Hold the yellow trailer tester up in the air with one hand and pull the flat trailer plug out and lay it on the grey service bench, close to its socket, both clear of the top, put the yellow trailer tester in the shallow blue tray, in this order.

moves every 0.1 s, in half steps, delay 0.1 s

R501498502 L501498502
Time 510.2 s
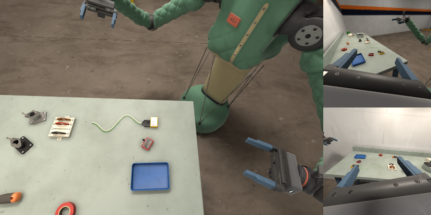C561 R435593406501507400405470496110e487673539 L569615276410507543543527586110e720665305

R506500491501498502500 L496500505
R512504472504494502500 L487502514501496497500
R520510447505488504500 L473508524502494492500
R528514425509484506500 L460516533502490489500
R532518410510482508500 L450520540503488486500
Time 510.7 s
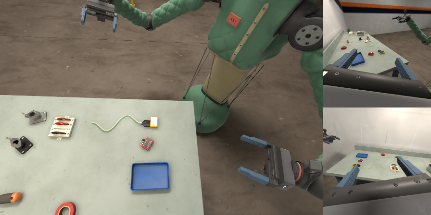C561 R439596396509511401406468488110e480670535 L563617280409511539541524588110e720661302

R534518406510480508500 L446522545503488483500
R536520404512478506500e447488420 L443522547503486483500
R536520404512480506500 L443524547501486484500
R536520404510480508500 L444522549501486484500
R534518406510480508500 L445520548503486483500
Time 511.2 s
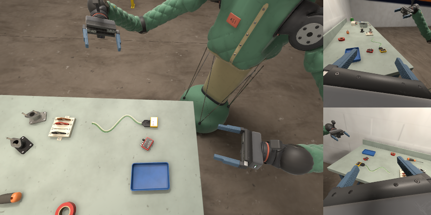C561 R447602370526522406412464468110e468666516 L548624292407523529533516593110e718649291

R534518406512480506500 L445522548504486485500e440506469
R534518406512480506460 L444522549504486485468e425534479
R535520403512480506460 L441524548503486483500
R534518406511480509460 L443522547503486483500
R534518406511480509460e483490385 L443524547503486483500
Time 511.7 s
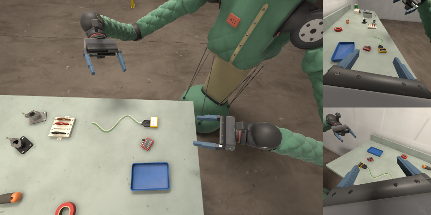C561 R456608344541534415423464448087e459662490 L532631303409536518523509597078e700656286

R532518410510480508473 L444524546501488484500
R534520408512480506500 L444526546503488483500
R534522408510480508500 L443528544503486483500
R535524410510480508500 L444532542502484482500
R534528413513480508500 L445534540502486482500
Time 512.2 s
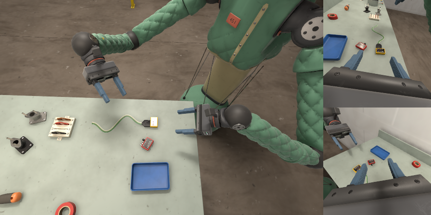C561 R465614319554544428437465431060e457658462 L517639314413549508511503599078e673670288

R534532416513480508500 L449534535503486483500
R536536419510480508500 L451538531503486483500
R533536431509482506500e517488413 L461534525503488486500
R523528452506486505500 L473526517502492492500
R516516474503492505500 L487512509501496494500
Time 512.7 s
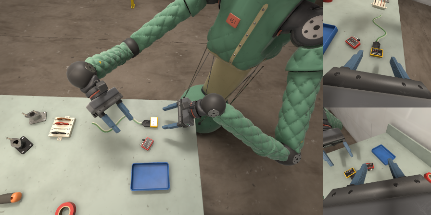C561 R473624299562554443452469418060e459653441 L505648321420560501501500600078e654677293

R507502493
L501496504
hold
hold
hold
hold
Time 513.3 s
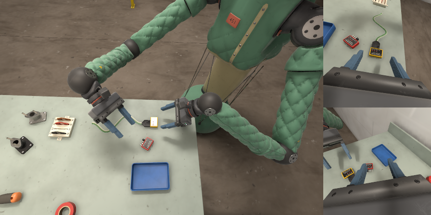C561 R473625298562555444453469418060e459653439 L504649321421561500500500600078e653678293

R501496504
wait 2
L501496502
R501496502 L501496502
L497500502
L485514503
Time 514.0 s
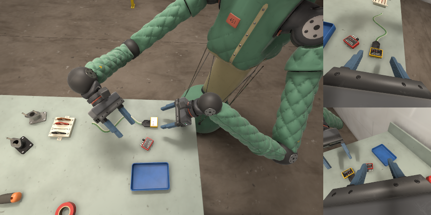C561 R473625298562555444453469418060e459653439 L504649322421561500500500600078e653678293

L472528502
L464538501
L462540502
L468534503
L475524503
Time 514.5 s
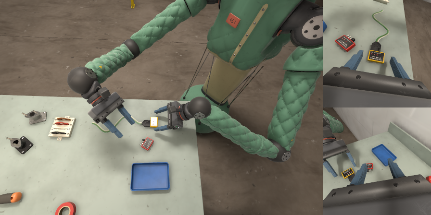C561 R473625298562555444453469418060e459653439 L495659322421561500500500600078e648681297

L487512502
hold
L501498502
L501498502500500500460
L501498502500500500460
L501498502500500500460
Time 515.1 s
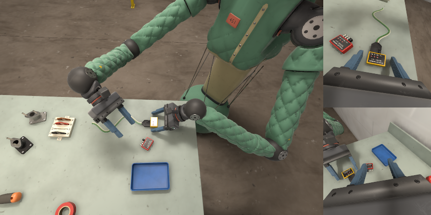C561 R473625298562555444453469418060e459653439 L493661322421561500500500600061e647682297

L501496502500500500460
L501496502500500500490
L501496502498500501490
L501498502498500501490
hold
hold
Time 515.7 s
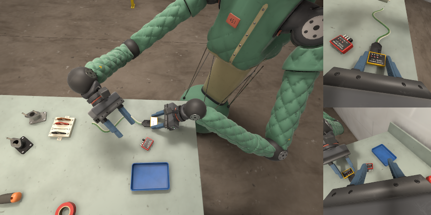C561 R473625298562555444453469418060e459653439 L493661322421561500500500600049e647682298

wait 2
L500478500
L499458496500502500500
L498436487498504501500
L497428475496508501500
L493430459491516504500
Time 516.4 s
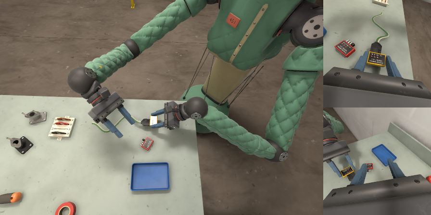C561 R473625298562555444453469418060e459653439 L493652320420561501502501600049e644677293

L490442444486524505500
L490458436483528507500
R504496502 L488470438483530507500
L489476439483530507500
L491476438483530507500
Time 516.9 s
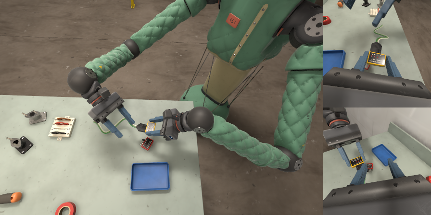C561 R473624298562555444453469418060e459653439 L490640304419558512525515596049e646663281

L489478439483530507500
L489478442483528507500
R499498503 L493482454486522505500
L496486469490516502500
L498492487
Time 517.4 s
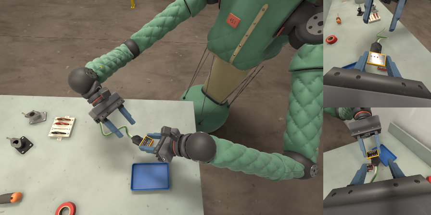C561 R473625298562555444453469418060e459653440 L488636289421556523545529584049e647655275

L499494498498502501500
hold
hold
hold
L501498502
R507504495
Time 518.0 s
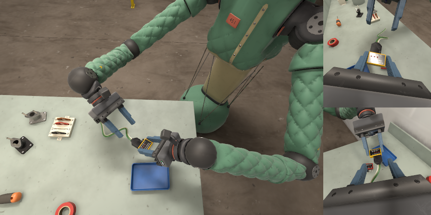C561 R473625298562555444453469418060e459653440 L487636288421556524547531583049e647654275

R515518487503500501500
R525530476
R527536472
R526536475
R525528480
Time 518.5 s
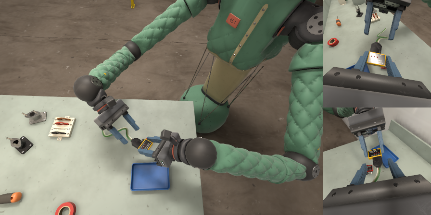C561 R478632293562556445453470417060e462655436 L487636288421556524547531583049e647654275

R517514486
R507506495
hold
R501498504501500502460
R499496503500500500460
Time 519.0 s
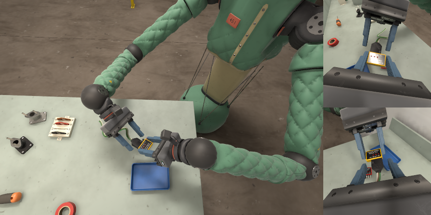C561 R481635290562556445453470417060e463656434 L487636288421556524547531583049e647654275

R499496503500500500460 L499496503
R499498503500500500460
R502496503500500500490
R502496503500500500490
R502496503500500500490
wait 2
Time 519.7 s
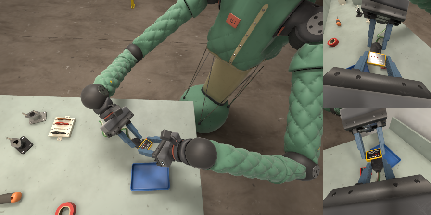C561 R481635290561556445453470417032e463656434 L487636288421556524547531583049e647654275

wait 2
R495498506
R490498510
R485496513
R480496514
R474496518
R464496522
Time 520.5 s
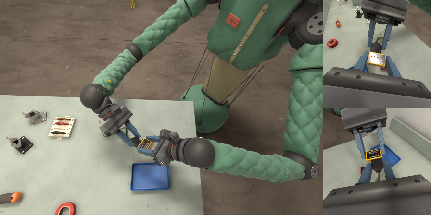C561 R480635291562555445453470417032e463656435 L486636289421555525547531583049e646655276

R457496525e494496509
R455494526
R475494517
R496496508
hold
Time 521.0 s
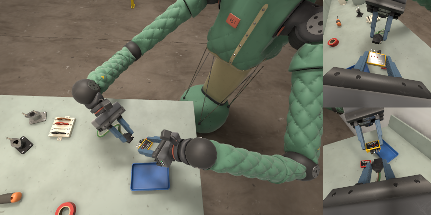C561 R473635295562556445453470417032e461656439 L487635288421556524547531583049e647654275

hold
R496508498503504498500
R492522496508506494500
R487542492515510490500
R484556487519514485500
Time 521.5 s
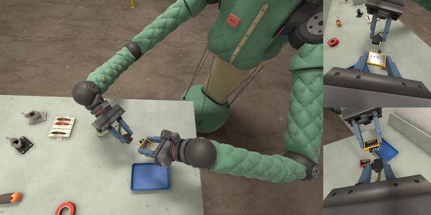C561 R471639294562557445450475417032e462656438 L487636288421556524547531583049e647654275

R483564485520516484500
R481564486521516485500
R484560487518514487500
R489550491513510491500
R493538497508506494500
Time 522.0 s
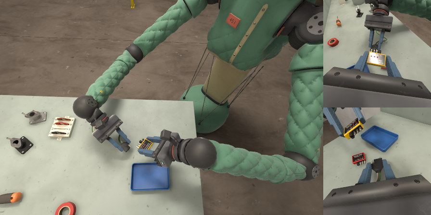C561 R467656290563558448437497422032e464659436 L487636288421556524547531583049e647654275

R496524501e513510486
R499510503
R499502503500500500516
R499498503
hold
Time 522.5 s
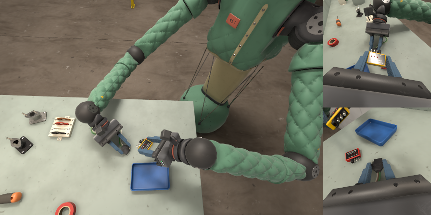C561 R466661289563558448436500423047e465661436 L487636288421556524547531583049e647654275

hold
hold
hold
R501478504 L501498494502494499500
R497458507 L503500483506488498500
R496440515 L507502471512480496500
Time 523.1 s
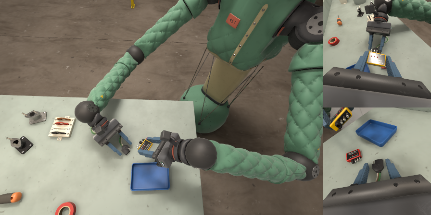C561 R466657290563558448436500423048e464659436 L487636286420556522544529585049e647655275

R499434527 L507506461515472497500
R503430547 L508506455517468496500
R508434565 L508506455517470496500
R509436576e485498545 L507508454517468496500
R511440575e488500542 L507510454517468496500
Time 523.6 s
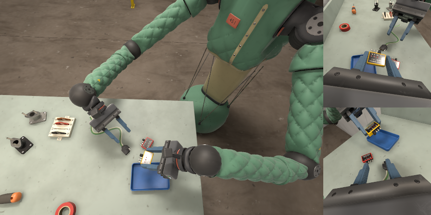C561 R467641302562558448436500424048e459656445 L489639274418557509520513597049e650656276

R509452559 L508516455517468496500
R506462544500500500500 L510528454518470495500
R504480524 L508546465514476495500
L504558478508484497500
L502562489
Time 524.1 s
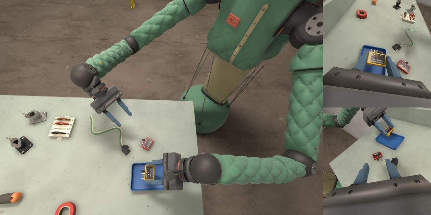C561 R468633311562558448435500424048e457655452 L491648264420559498497500600049e652661279

L502560499
L502544503
L501528504
L499510503
L499502503
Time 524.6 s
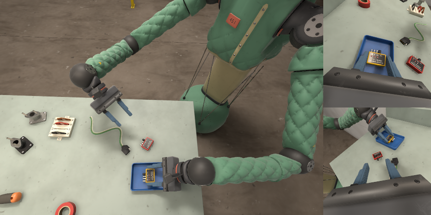C561 R468633311562558448436500423048e457655452 L491659263420559497496500600049e655665282

hold
hold
R501496504
hold
hold
L502496503
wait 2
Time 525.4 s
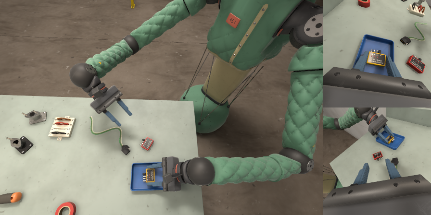C561 R468633312562558448436500423048e457655452 L491659264420560497496500600049e655665282

L499496503
hold
L499496503500498500510
L501496502500498500508
L501496502500500500500
hold
L502488503
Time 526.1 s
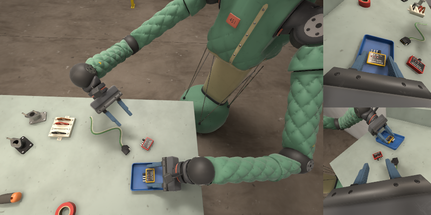C561 R468633312562558448436500423048e457655452 L491659263420560497496499600057e655665282

L504470502
L509452506
L517436510
L531432520
L548430530
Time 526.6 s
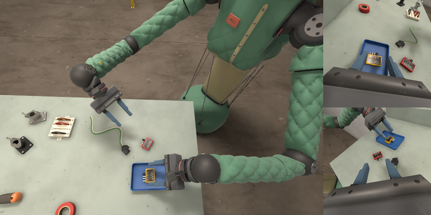C561 R468633312562558448436500423048e457655452 L495648265420560497496500600057e656661279

L559434539
L561438543
R501498502 L555446540
L542456532
L525474519
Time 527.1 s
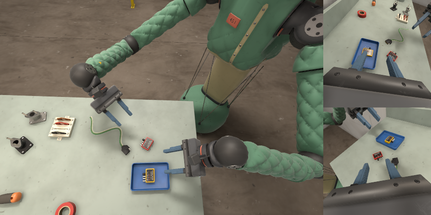C561 R469633312562558448436500423048e457655452 L509633275420560497496500600057e666655276

L510488508
hold
R499496503
hold
hold
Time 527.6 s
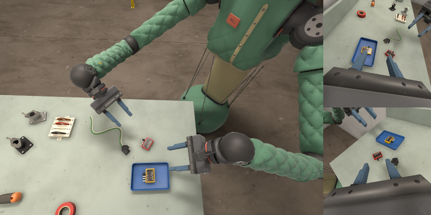C561 R468633311562558448436500423048e457655452 L510632275420560497496499600057e667655276

hold
hold
hold
hold
hold
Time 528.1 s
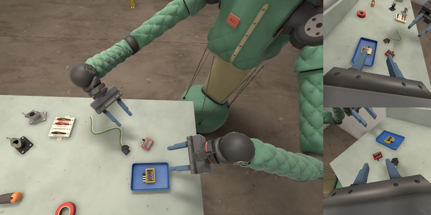C561 R468633311562558448436500423048e457655452 L510632275420560497496499600057e668655276

done
